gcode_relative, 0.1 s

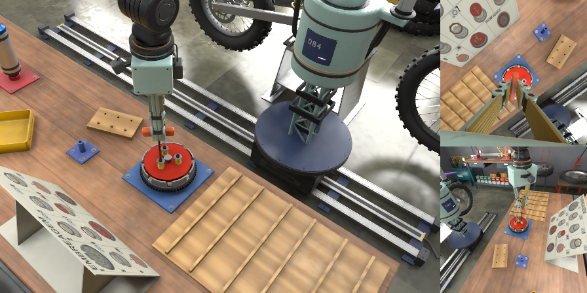R 958 -45 215, 0 0 -100, -74 -67 0, 16. Base. Camera 1454 472 960, -55 -37 -75, -61 79 6

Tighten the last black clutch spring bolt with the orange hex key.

G91 G1 X0.0 Y0.0 Z0.0 A0.0 B-0.1 C-8.5 S1.3
